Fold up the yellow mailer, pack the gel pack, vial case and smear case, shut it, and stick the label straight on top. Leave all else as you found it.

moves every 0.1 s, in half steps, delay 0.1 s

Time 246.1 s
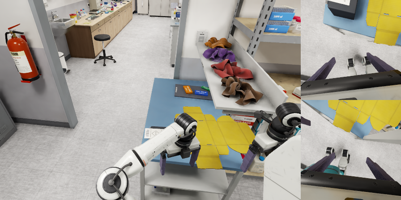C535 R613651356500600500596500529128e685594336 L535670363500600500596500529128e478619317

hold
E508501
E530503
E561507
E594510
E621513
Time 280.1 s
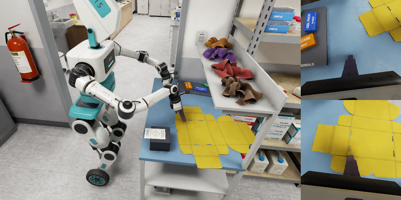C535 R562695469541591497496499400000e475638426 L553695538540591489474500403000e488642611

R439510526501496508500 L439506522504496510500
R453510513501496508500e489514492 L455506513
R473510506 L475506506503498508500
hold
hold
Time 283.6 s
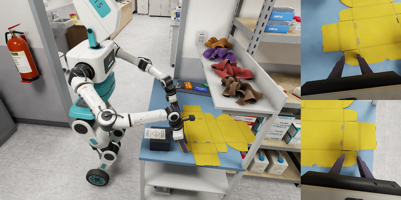C535 R556695415538592501488506401050e456634401 L556695488538592493497494400050e495636556

R493500570e506514511 L493502558e504522564
R489500571504500501500 L489502556
R489500575504500499500 L489502560
R488500577 L487502561500502502500
R486500577504500499500 L485502561
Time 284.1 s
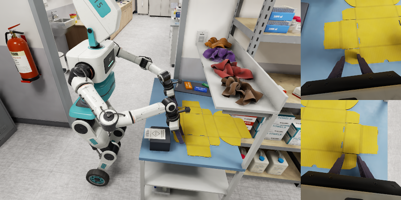C535 R552695432537593499486505401051e458637404 L554695505538592492495493400050e496642578

R483500575 L481502560
R481498572 L476502554500502502500
R470500553 L472502551e486514553
R462500540 L462502542
R454500531 L452502532
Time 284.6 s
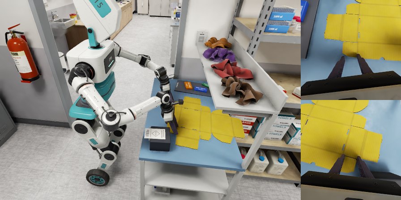C535 R545695448538593501486506401050e458639405 L546695519537592491494493400050e493645594

R449500526502498500500 L445502525500496502500
R452500520502494500500 L438502518500492502500
R457500513502490500500 L433502510500490502500
R464502506500488502500 L432502505500488502500
R470502501500486502500 L433502498500484502500
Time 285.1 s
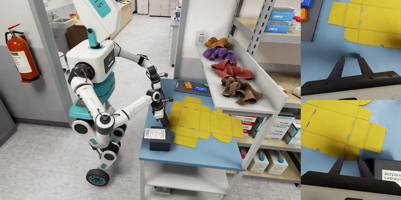C535 R533695453538592503491507401050e453640401 L531695523538592493499493400050e490647600

R480500499500486500500 L445502496500486502500e505496491
R488500498500488500500 L461502494500490502500e513482494
L481502497500494502500e509486495
hold
hold
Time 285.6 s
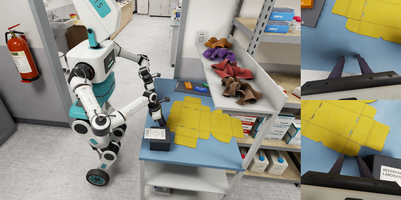C535 R529695452537593507501507400050e449639398 L520695523538592497509493401050e491646599

hold
R523466503502506500500 L525466504496498501500
R547436505506514499493 L556436509492492499492
R556450495512528498500 L586450505483480495500
R554482481516544498487 L602484494475470494484
R551498474517550495500 L610502491469466493500
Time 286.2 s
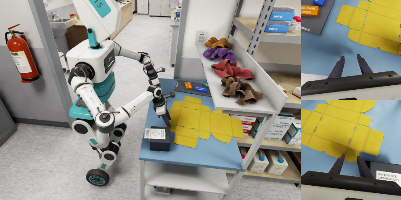C535 R537686452539592507489512401048e454636401 L531686524540592494516487402043e493641600

R549504474517550495494 L612506491466464489493e491522495
R548506472517550495500 L612506491466462489500
R548506472519550495495 L612506489466462489492
R546506471519550495500 L614504490466462489500
R546504471517550495494 L614504490466462489493
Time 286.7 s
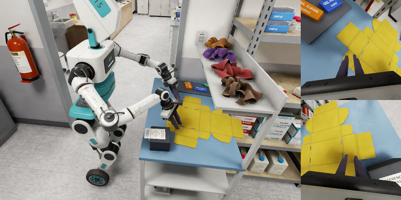C535 R552687444545589502442531424026e459639406 L565688521551584482548454425019e492646596

R546504473517550495500e520514527 L612504491468464489500
R548504472517552495494 L612506491468464489495
R546506473517550495500 L614504492466462489500
R546502473517550493495 L610504493468464489495
R546504471517550495500 L588512492474470490500
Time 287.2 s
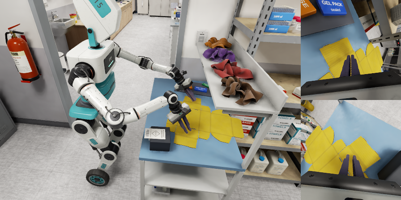C535 R564688437547588496418542462014e464641412 L593689519564574478563434459004e494645584

R546504473517550495500 L562520494481478493500e506482446
R546504473517550495500 L534528499489488494500e506486471
R544506473517548495492 L512530500e502494490
R535514478514540496500 L500520498
R524524484510528496500 L500508498
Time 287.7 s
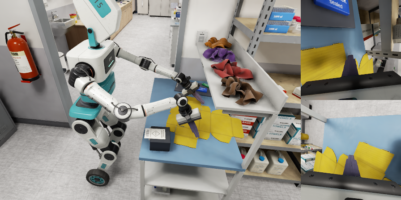C535 R578690429546588488413548515000e474638425 L607695518571567479564425481000e496641572

R515528492504514497500
R506530499 L498508498
R497522509 L491508495
R492508515 L483508493500500502500
R493506517500496502500 L473508498501496508500
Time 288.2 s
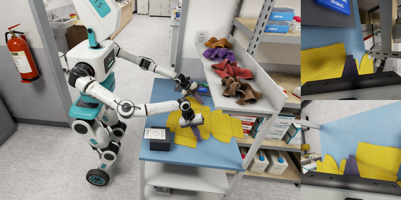C535 R580695428546587486416549525000e474640427 L606695518572566479563425481000e496642574

R497506519503492504500 L467508511504492515500
R498506527503484506500 L451510524506488523500
R497506535503480506500 L437512538507482529500
R498506541501478508500 L432514545507480533500
R501506544503476508500 L430516545506480536500
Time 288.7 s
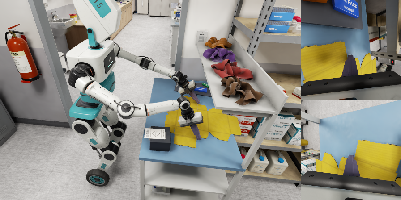C535 R579695431545589490413547518000e474639427 L597694522564576487574435486000e496642578

R502506548503476508500 L428516546506478536500
R500506555503476506500 L430516543503478534500
R502506550503480506500 L445516535502484528500
R502508548505484503500 L460516527501488520500
R503508546 L475514520502494514500
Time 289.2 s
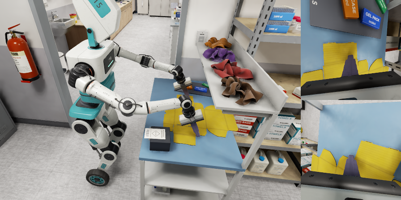C535 R579695437541591496409541501000e477636430 L580695531542591500591458500000e496640582

hold
hold
R500512514 L497514507
hold
hold
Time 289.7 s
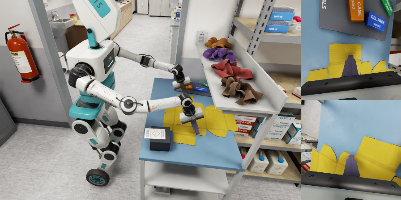C535 R579695441541591499409541499000e477637432 L578695533539592500592461501000e496640583

R501490504502512500500 L520490499502506498500
R501470496501530496500 L545472491500514490500
R501472482499542494500 L572476479499522480500
R500490474499550492500e499508508 L578490470498526476500
R500500472499554492500e500506514 L557508475499518482500
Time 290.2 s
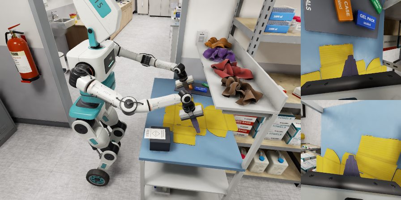C535 R579690439543590488413544521000e477637432 L589691530547588495587452490000e498636578

R498502476499550492500e508492511 L527522490
R499508482497538492500e509486509 L506526499499502496500
R498520488497526496500e505490509 L500524502
R499528494500512498500 L500516500
R500528498 L500514498
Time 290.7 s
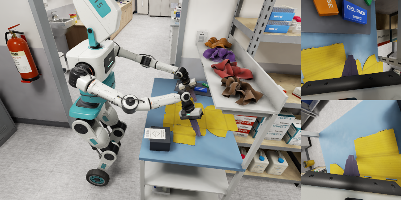C535 R579693434541587472428550548000e479635434 L595695527552585491583447486000e498637576

R495522507 L493514495
R492512513 L486514490
R491512518 L478514491501498504500
R493512519503494504500 L473514496499496506500
R495512519503490504500 L469514507499494506500e494520515
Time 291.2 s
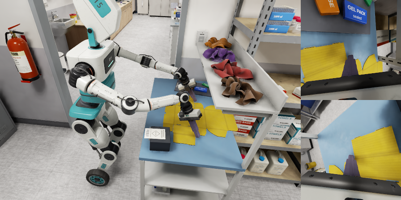C535 R578695434542586470430552549000e478637433 L593695527554584492583446487000e497639578

R496512523503488504500 L462514514501492508500
R496512527505488505500 L453514522502490510500
R495512535505486505500 L447514525502490512500
R496512541505486503500 L443516533504488515500
R495512545505484503500 L431520539505488519500
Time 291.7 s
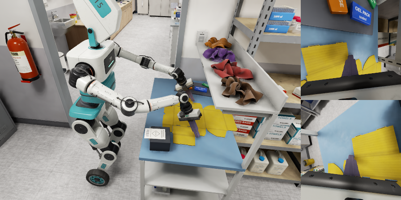C535 R578695434543586472426551544000e477637431 L590694527555583494583444493000e496642582

R496512553507484503500 L420526547508486523500
R502512548506484501500 L441516548507486517500
R503512532505486503500 L459514523502488514500
R500512524507488503500 L461514512502488512500
R498512525504490501500 L465514509502492510500
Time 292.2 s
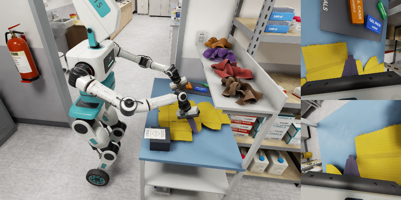C535 R577695441544587478421550535000e477638431 L576695535549587501587451502000e493646590

R498512525504490501500 L473514506501494508500
R497512523 L481514505
R499512522 L487514506
hold
hold
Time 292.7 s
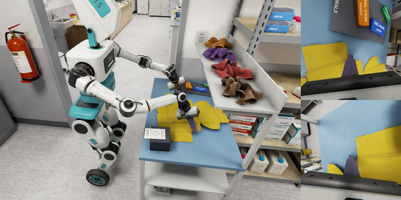C535 R577695442546587480420550532000e476638430 L573695536548588503588452505000e493646591

R498510525505494503500 L485514504501496508500
R496510529505492503500 L475512506500494510500
R495510533505490505500 L465512510500494512500
R496510537505488505500 L462512514500492514500
R494510539505488505500 L464512518500492514500
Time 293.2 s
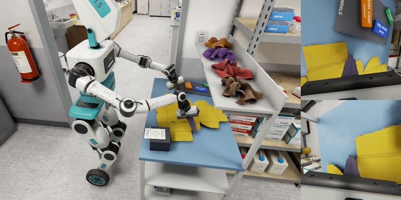C535 R577695444545587481418548529000e477638431 L568695537544590504589456509000e492646593

R490510540507490505500 L467512519500492514500e493510507
R486510541507492505500 L467512521498494514500
R484510539505494505500 L467512523498496514500
R482510539505494505500 L470512527500496514500
R480510540505494505500 L472512527500498512500
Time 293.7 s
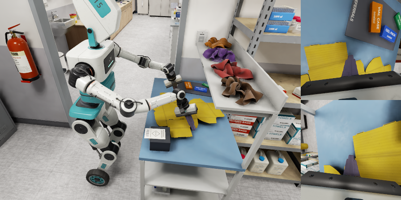C535 R575695450544589485415546526000e476639431 L561696541536593504592464513000e491648596

R478510538505498507500 L476512528500500512500
R475510536 L482512527502500512500
R475510532503500506500 L490512526502500512500
R476510528503500508500 L495512523502502510500
R481510519
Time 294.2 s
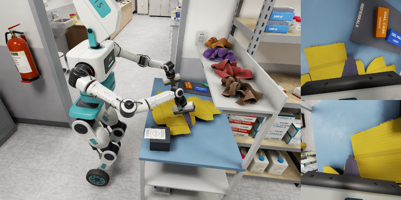C535 R572695456542590486415545527000e476639431 L557696546528596503595472513000e490647600

R487510508503500504500
hold
hold
R489508508501490508500 L491510520502490502500
R488508512502482510500 L485510531501482504500
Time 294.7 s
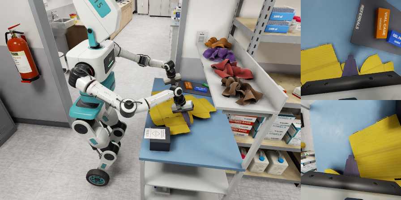C535 R570695457542590486414544527000e476640431 L557696547526596503596474513000e490647600

R484508515504492510500 L487510532501492506500
R480508515504506512500 L494510529501506508500
R474508516504512512500 L500510526501512508500
R470508515504516512500 L504510524503514508500
R465508511504516514500 L505512519503516506500
